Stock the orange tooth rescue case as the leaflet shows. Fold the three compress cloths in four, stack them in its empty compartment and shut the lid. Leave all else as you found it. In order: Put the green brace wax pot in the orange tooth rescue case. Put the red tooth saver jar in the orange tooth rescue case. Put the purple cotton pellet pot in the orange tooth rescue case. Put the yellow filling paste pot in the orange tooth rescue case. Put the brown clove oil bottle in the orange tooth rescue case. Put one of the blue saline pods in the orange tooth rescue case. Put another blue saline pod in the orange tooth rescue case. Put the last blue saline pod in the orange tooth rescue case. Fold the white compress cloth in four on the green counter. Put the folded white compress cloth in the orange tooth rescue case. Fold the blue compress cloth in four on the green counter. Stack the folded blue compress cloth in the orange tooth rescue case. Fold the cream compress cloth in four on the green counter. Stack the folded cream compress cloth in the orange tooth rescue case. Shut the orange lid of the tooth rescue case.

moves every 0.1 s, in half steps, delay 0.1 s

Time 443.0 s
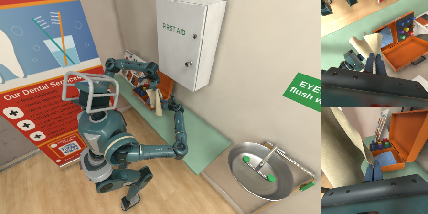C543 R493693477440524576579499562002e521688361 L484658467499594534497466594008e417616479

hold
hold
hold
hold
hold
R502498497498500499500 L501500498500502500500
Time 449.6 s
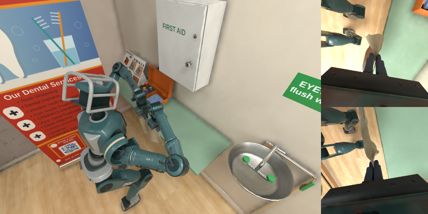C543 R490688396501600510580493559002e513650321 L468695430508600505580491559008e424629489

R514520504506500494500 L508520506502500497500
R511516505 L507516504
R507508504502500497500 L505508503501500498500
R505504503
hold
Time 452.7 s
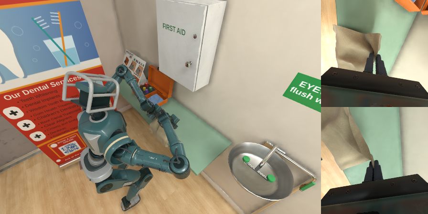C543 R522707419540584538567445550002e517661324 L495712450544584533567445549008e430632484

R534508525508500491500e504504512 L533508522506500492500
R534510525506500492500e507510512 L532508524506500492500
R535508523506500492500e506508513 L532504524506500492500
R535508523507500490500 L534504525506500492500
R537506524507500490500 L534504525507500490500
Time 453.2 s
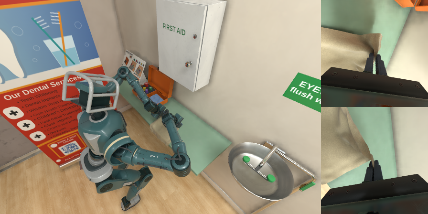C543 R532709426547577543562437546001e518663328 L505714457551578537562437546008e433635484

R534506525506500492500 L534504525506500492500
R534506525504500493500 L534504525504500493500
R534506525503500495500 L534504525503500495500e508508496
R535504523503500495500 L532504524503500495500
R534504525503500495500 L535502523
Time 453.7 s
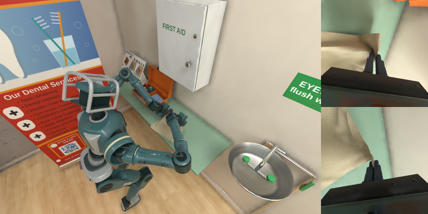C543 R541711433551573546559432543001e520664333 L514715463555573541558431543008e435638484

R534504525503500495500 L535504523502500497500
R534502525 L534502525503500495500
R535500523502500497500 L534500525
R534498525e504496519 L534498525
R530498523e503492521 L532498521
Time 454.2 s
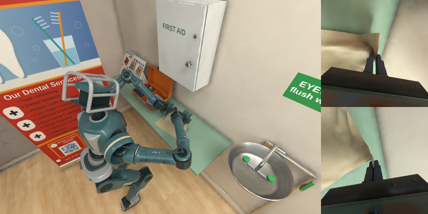C543 R550711439553571547557429542001e521665339 L523716470557571542557429542008e437642484

R527496518 L524498518
R518498512 L517498514
R512498508 L512496508
hold
L502500501
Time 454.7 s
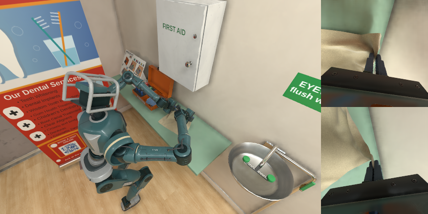C543 R555711443553571547557429542001e522665342 L527715473557571542557429542008e438644484

hold
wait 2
R497498498 L497500498
R492500497500498500500 L493500496
R487500494500496500500 L488498492500496500500
R482502491502494501500 L483500489502494501500e502488489
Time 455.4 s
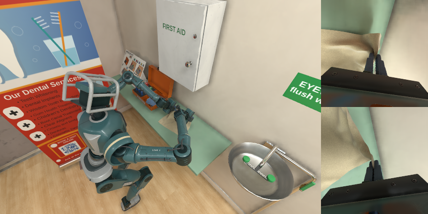C543 R553711442552571548556429543001e521665341 L526715472557571543556429543008e437644484

R477502487502492501500 L477502484502492501500e502486487
R477504484500490500500 L475502483500492500500
R477504484500490500500 L475502481499492502500
R478504483500492500500 L476502482500492500500
R478506478500492500500 L478504478500492500500
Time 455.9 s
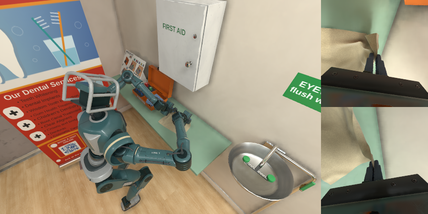C543 R548712438549570552553429546001e521665336 L520716468553571546554429546008e438641482

R481508478500492500500 L480508477500492500500
R484508477500492500500 L481508475500492500500
R483510479499492502500 L482508476500492500500
R483512479499494502500 L483510479499494502500
R483514479500494500500 L483510482499494502500
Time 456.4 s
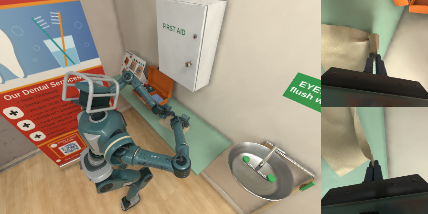C543 R543714432544571555550430550001e518667327 L515718462550571550550429550008e440641478

R482516481500494500500 L483512482500494500500e509498482
R483518482500494500500 L485512483502494501500
R483520482500494500500 L487512484500494500500
R483522482500494500500 L487516484500494500500
R485520483500494500500 L487516484500496500500
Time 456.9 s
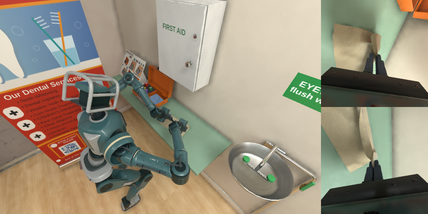C543 R538718427542571557548430553001e517669322 L511721458547571553547429553008e442641475

R487522484 L487516484500496500500
R487524484 L487518487
R487524484 L489520488
R489520488 L491520489
R491520489 L491516492
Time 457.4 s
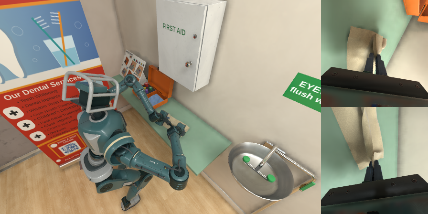C543 R535725423540571558547429553001e515672317 L508726454546571554546429554008e444644472

R493514493 L494512494
R496508495 L497508498e502512504
L498504499e501510506
Le499504504
R500500500
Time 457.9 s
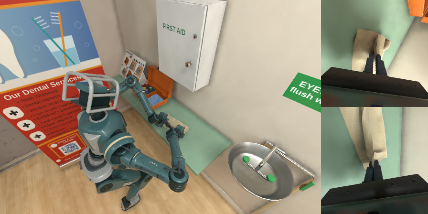C543 R534727422540571558547429553001e514673316 L507728453546571554546429554008e445646472

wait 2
R502500501
R505502503 L502500501
R507504504501498498500
R508504506 L502502501
R507502504 L502502501
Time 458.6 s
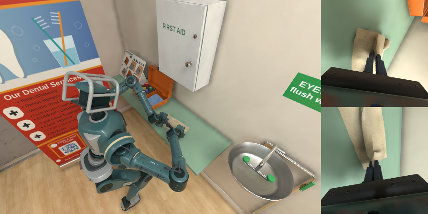C543 R535728422540570558546429554001e514673316 L507728453546571554546429554008e445646472

R505502503
R503500502498500499500
R502500501
hold
hold
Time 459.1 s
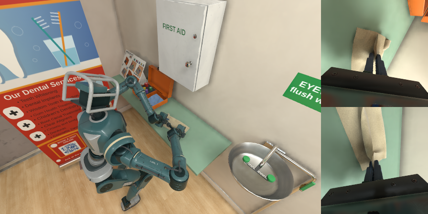C543 R536728423541571558546429554001e515673317 L507728453546571554546429554008e445646472

R502498501500500500518e502494501 L502498501500500500516
R503494502e503492502 L505496503
R502496504e502496501
Re502500501
R500500500
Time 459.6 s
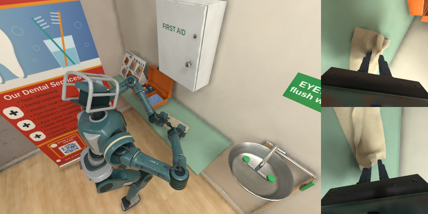C543 R536727423541571558546429554019e515673318 L508727453546571554546429554024e445646472

L500498500
hold
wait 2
R497500498 L495500497
R491500492 L489500491
R483498482 L481498478
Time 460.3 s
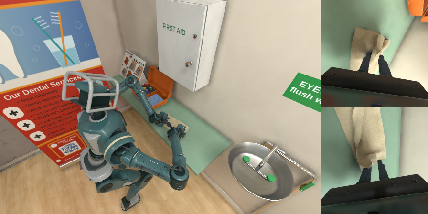C543 R535727423541571558545429554019e515673317 L507727453546571554546429554024e445646472

R478498476502500501500 L474496471
R476496472 L472494469
R477494473 L474492471
R482490476497500501500 L481490478496494499500
R488488482494500501500 L489488488488490499500
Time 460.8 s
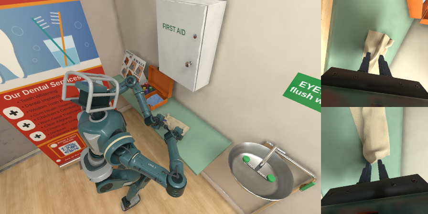C543 R530726416540571558546429554019e511673310 L501725445546571553545430555024e445644470

R493484486493498503500 L495484497484484499500
R494480487491498503500 L497478498479482498500
R496476488491498503500 L498474496479480498500
R498474489492496502500 L498472496479482498500
R498476489492496502500 L498472496478482497500
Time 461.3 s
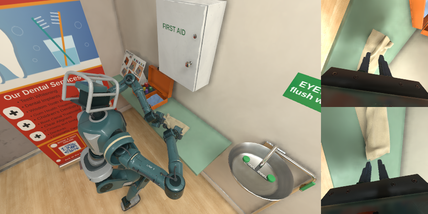C543 R528721413538575554546434559019e510671308 L500720444539578548535439571024e443643474

R498476489491498503500 L498474496478480497500e485492519
R498480489492498504500e497488498 L498480499481478499500e489494512
R498484489495496504500e494488494 L499484502483478501503e492498512
R498486489496494502500 L499486502484478499500
R498488489496496502500 L499486504484478499505
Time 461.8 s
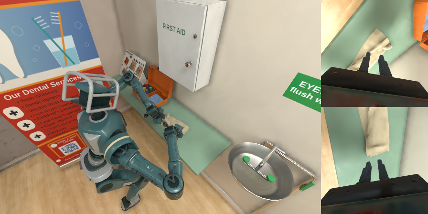C543 R527715409534580550545440566019e508668306 L499714444532586539517454587027e440642479

R499488487496496502500 L500486507483476501500
R499490487496496502500 L501488510483476501500
R499490490496496502500 L501490513484478502500
R499488490496496502500 L503488514484478502504
R499488487496496502500 L503490514483476501500
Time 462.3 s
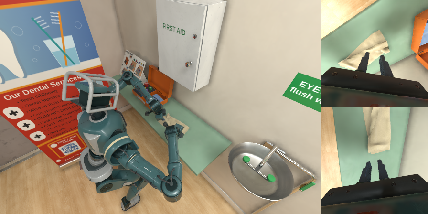C543 R527712406530582548544443569019e507668304 L499711447523592531498468595034e438644484

R499490487496496502500 L503492514484476499500
R501492488496496502500 L503492514484476499500
R501492488496496502500 L503494514484476502505
R501492488498496503500 L503498514484476502500
R501490488498494503500 L502500511484478502500
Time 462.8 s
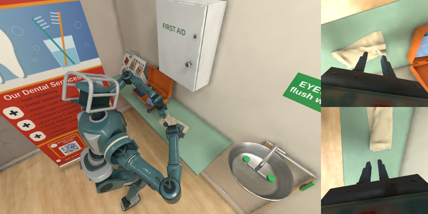C543 R527710403527584547542446573019e505668302 L500709450517596522477482596039e436646488

R502490487 L504500512487476501500e496502507
R501492488497496501500 L502500511491474503500
R501494488497496501500 L503500509489474505500
R503492488496494502500 L504502512489474505503
R502492487 L503502514489474505500
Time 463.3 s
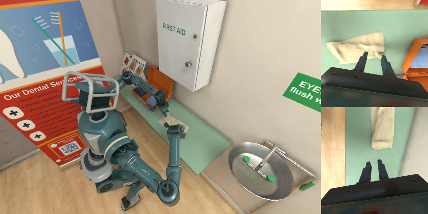C543 R527708399523586546540449576019e503668300 L501709453510598515455491589039e435648489

R502492487497496501500 L504502512489474505505
R501492488497496501500 L505502511489474505500
R502492489496496502500 L506504513491474503500
R503494488496496502500 L506506513491474503500
R503494488497494501500 L506506513489474505500
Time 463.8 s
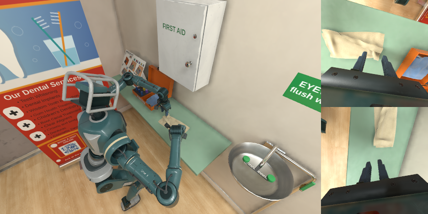C543 R528706396521587544538451579019e502668299 L502710456504600508437497578044e436650490

R503494488 L505506511489478505500
R502496489499498502500 L505506511493480503500
R502496494499498502500 L503504507494486501500
R502498497 L502504504496492502500
L501502503497496501500
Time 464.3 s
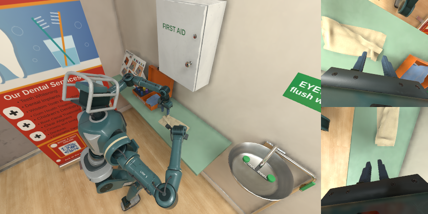C543 R529704394519588544536452580019e501669298 L503712459500600500424500566044e436653491

hold
hold
hold
L502500501500504500500
L502500501500508500500e499494497
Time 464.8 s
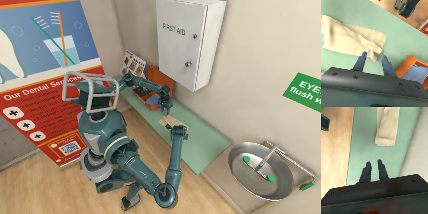C543 R529704394519588544536452580019e501669298 L503712459500600500425500566044e436653492

L502502501497514501500
L501502503494520501497
L501504506492526502500
L501504506492530502497
L502506504492532502500
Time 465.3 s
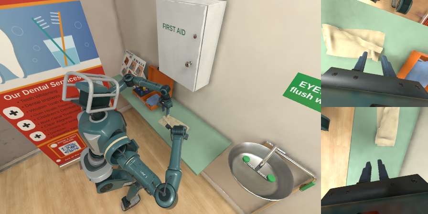C543 R529704394519588544536452580019e501669298 L503712460499600495439503579039e436655493

L502506504493532500500
L501506506493530500500
L500504507492530502495
L501506506492532502500
L499506504492532502500
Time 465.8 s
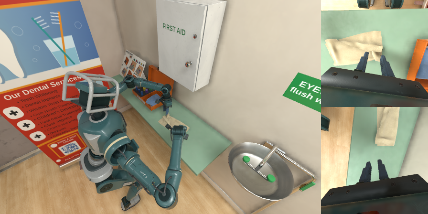C543 R529704394519588544536452580019e501669298 L504714461496599489461509592034e436658493

L499506504494530501500e504508498
L501506506494530501496
L499508504492532502500
L499508504492532502500
L501506503488530499500
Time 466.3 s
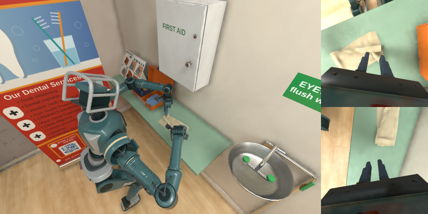C543 R529704394519588544536452580019e501669298 L503716463490598484489515598030e437662493

L502506501485528497500
L501508503483526496500
L499508504483526496500e497512505
L501506503483526496500
L501506503483526496500
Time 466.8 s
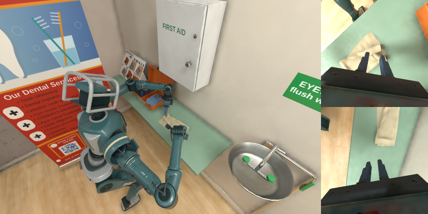C543 R529704394519588544536452580019e501669298 L504717463487595472517530594030e437667493

L501508503483526496500
L499510502483528496500
L499508502483528496500
L499508502483526496500
L499508504483526496500
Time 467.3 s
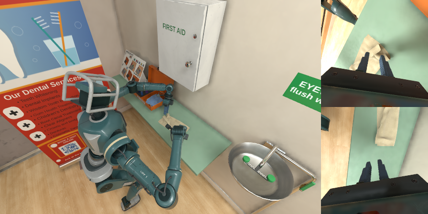C543 R529704394519588544536452580019e501669298 L504719464483591462539541582030e438671493

L499510504483526496500
L499510502482526498500
L499510502483526496500
L499508502483524496500
L498508503486522496500
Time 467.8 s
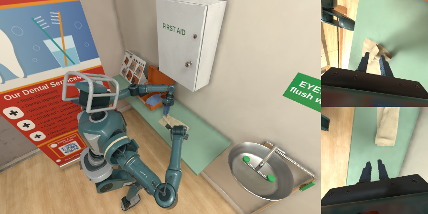C543 R529704394519588544536452580019e501669298 L503722465476585453558551563030e441675488

L497504501491516499500
L499504502496508499500
L500502500498504499500
hold
hold
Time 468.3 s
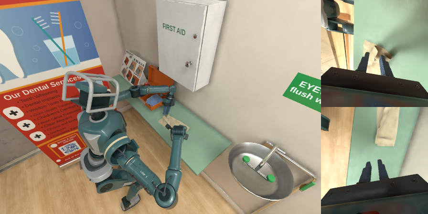C543 R529704394519588544536452580019e501669298 L503723465472582451565554553030e444677485

hold
L500502500
L500506500
L498510499
L498514499
L496516499
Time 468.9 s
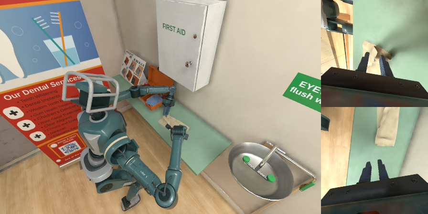C543 R529704394519588544536452580019e501669298 L503725465472582451565554553030e443678485

L492516497
L492512494
L492508494497498501500
L492506494e490496515
L490502493500500500500e490496515
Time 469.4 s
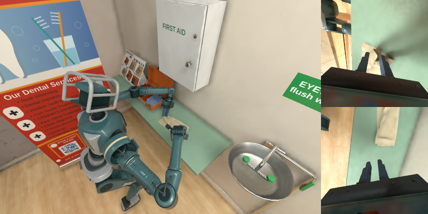C543 R529705394519588544536453580019e501669298 L501728464472582450565555553030e441679489

L488500492
L489500491
L493502493
L495500497
hold
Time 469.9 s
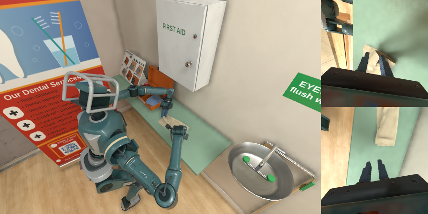C543 R529704394519588544536452580019e501669298 L498728462472582450565554554030e439680491

hold
hold
L500500500500500500494
hold
hold
hold
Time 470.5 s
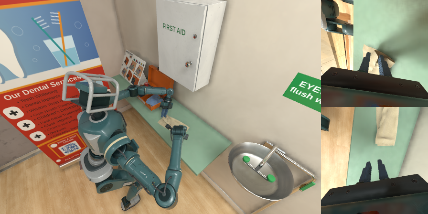C543 R529704394519588544536452580019e501669298 L498728462472582450565554553024e439680492

L499502497500500500494
L499504497
L499504497500500500495
L498504499
L497504498500500500487
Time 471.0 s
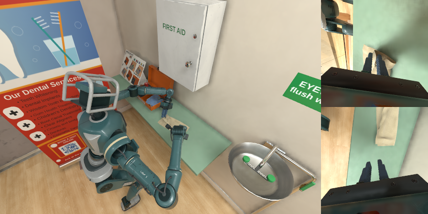C543 R529704394519588544536452580019e501669298 L498729461472582450565554553013e438680492

L498504496
hold
L500502500
hold
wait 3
L500496500501500498500
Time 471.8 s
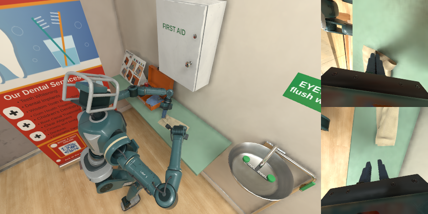C543 R529704394519588544536452580019e501669298 L498729461472582450565554553001e438681492

L500492500505500496500
L501486503510498492500
L501482503514498490500
L501478503516498487500
L499474504520496484500
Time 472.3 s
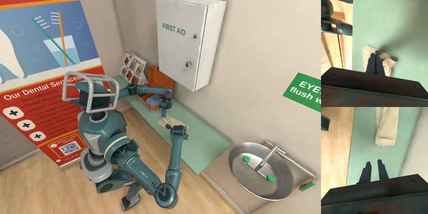C543 R529704394519588544536452580019e501669298 L498726461479588458568544559001e435677496

L498476503520496484500
L499478502520496484500e483468518
L501480503521498483500e482468517
L501482503521498483500e484466513
L501484503523496484500e486470510
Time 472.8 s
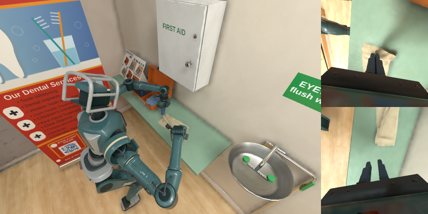C543 R529705394519588544536453580019e501669298 L498720462495597476571521567001e430669501

L499482502524496482500
L499482502522496481500
L499486502522496481500
R500500500 L498488499523496484500
L498490499524498482500
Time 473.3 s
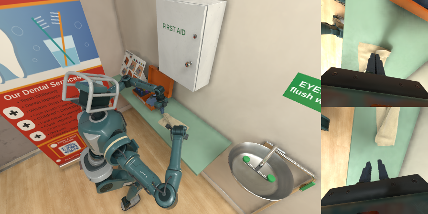C543 R529704394519588544536452580019e501669298 L497716462511599497569495572001e427662503

L497494498524498482500
L495500497523496484500
L493504493523494484500
L489508488523496484500
L488512485523496484500
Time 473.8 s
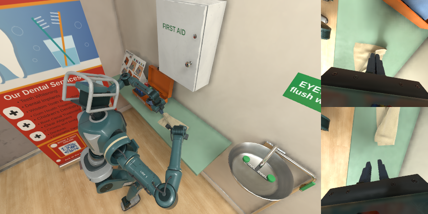C543 R529704394519588544536453580019e501669298 L496716461525596516565471571001e427658502

L488514485523494484500e514482483
L487516484523494484500
L488516485523496484500
L490516486519496486500
L492516487517496489500
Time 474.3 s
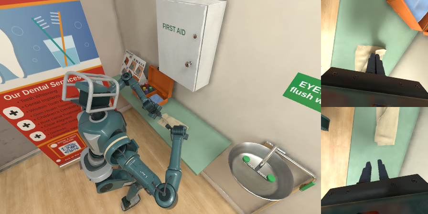C543 R529704394519588544536452580019e501668298 L493720457538584538555447564001e432655496

L493518488516498491500
L492520490516498491500
L492522490513498492500
L494522491513500492500
L496520492512500493500
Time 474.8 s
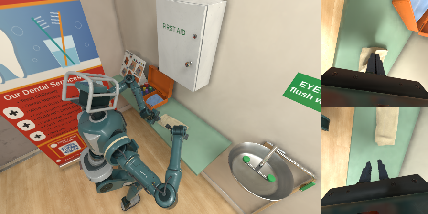C543 R529704394519588544536453580019e501668298 L491725454543576549549434557001e438656490

L496516492510500492500
L498512496506498494500
L499508497504498498500
L500504500
hold
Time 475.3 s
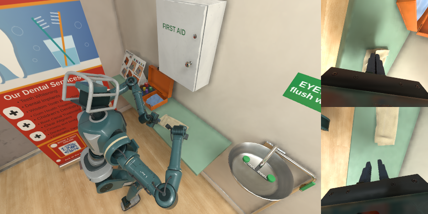C543 R529704394519588544536452580019e501668298 L490728453545571554546430554001e441658487

hold
L502498501500500500518
L503496502
L503496502
hold
hold
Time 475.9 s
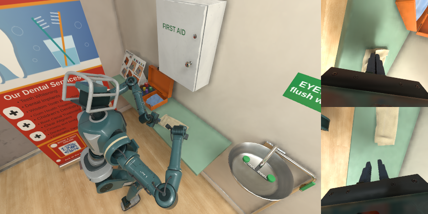C543 R529704394519588544536452580019e501668298 L491728453545571554546430554001e440658487

hold
hold
hold
L496498495
L491498489
L483498479
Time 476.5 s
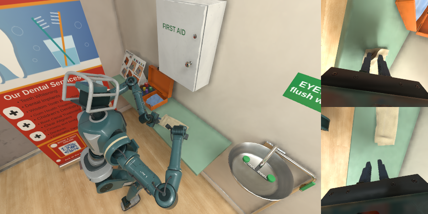C543 R529704394519588544536452580019e501668298 L490727453545571554546430554019e441658487

L477496473501502498500e509494482
L477494473
L481492478498498499500
L489488488490490501500
L493486496484484499500
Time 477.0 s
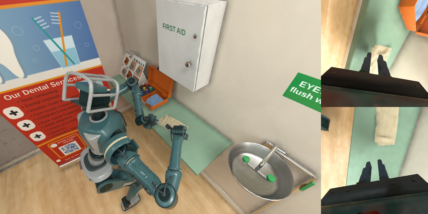C543 R529704394519588544536452580019e501669298 L485726446546571553545430555019e442657484

L498482499479482498500
L498478499478482497500
L500476500478482497500
L500476500479480498500
L500476500479480498500
